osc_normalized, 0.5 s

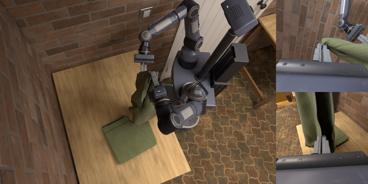R 429 189 372, -2 89 -46, 100 3 1, 2. L 407 333 657, 28 -96 -8, -21 3 -98, 3. Base. Camera 504 750 1448, -4 -39 -92, -100 -4 6

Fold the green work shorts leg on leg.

[0.081, -0.102, 0.094, -0.094, -0.149, -0.030, 1.00, 0.022, -0.034, -0.038, 0.058, 0.040, 0.210, 0.99, 0.000, 0.000, 0.000]
